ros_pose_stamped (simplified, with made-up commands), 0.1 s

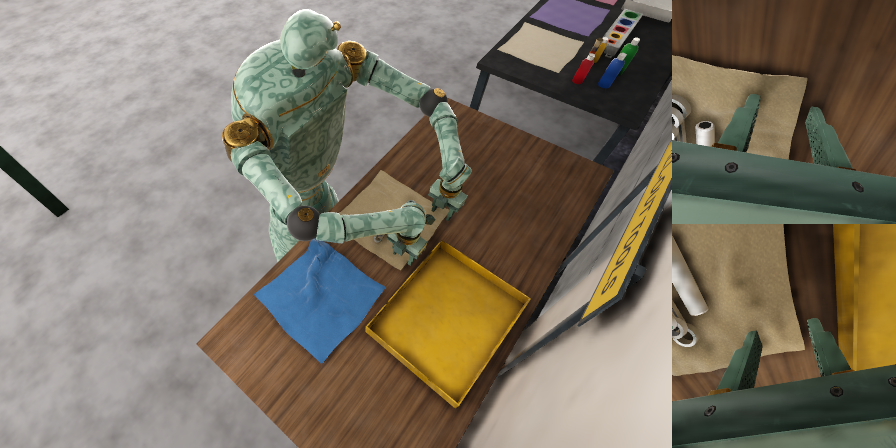R 581 -100 37, 0 0 -100, 100 -2 0, 48. L 582 131 20, -1 -1 -100, 100 -2 -1, 48. Base. Camera 831 -649 1106, -39 39 -83, 76 65 -5
right_pose: {position: {x: 0.5812, y: -0.1005, z: 0.0369}, orientation: {x: -0.714, y: -0.701, z: -0.003, w: 0.001}}
right_gripper: {position: 0.0479}
left_pose: {position: {x: 0.5823, y: 0.1310, z: 0.0199}, orientation: {x: -0.714, y: -0.700, z: 0.005, w: 0.001}}
left_gripper: {position: 0.0481}
base: {forward: 0.0000, left: 0.0000, turn_left: 0.000}

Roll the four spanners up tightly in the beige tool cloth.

right_pose: {position: {x: 0.5818, y: -0.1005, z: 0.0212}, orientation: {x: -0.713, y: -0.701, z: -0.004, w: 0.000}}
left_pose: {position: {x: 0.5829, y: 0.1310, z: 0.0113}, orientation: {x: -0.714, y: -0.700, z: 0.005, w: 0.001}}
base: {forward: -0.0001, left: -0.0002, turn_left: 0.000}
